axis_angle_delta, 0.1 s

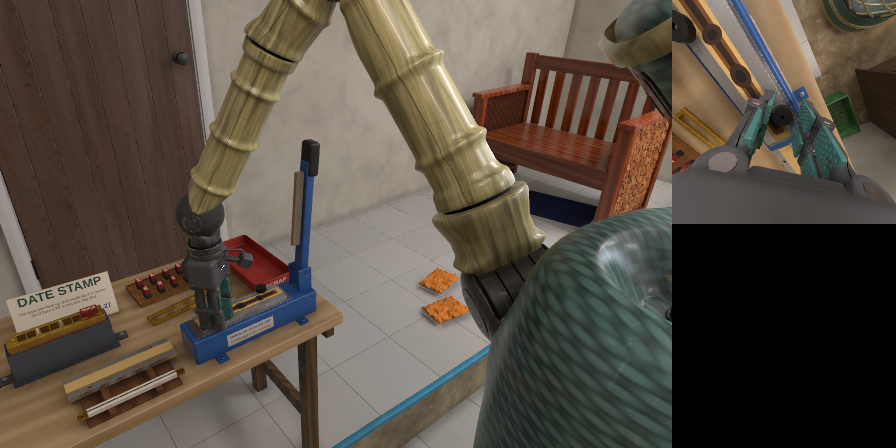R 521 -530 93, -1 0 -100, 32 95 -1, 32. Base. Camera 415 259 695, -16 -87 -46, -98 18 0

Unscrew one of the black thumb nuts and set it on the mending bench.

position: 0.0 0.0 0.0; rotation: -0.02 0.00 -1.00 27.3
base: 0.0 0.0 0.0
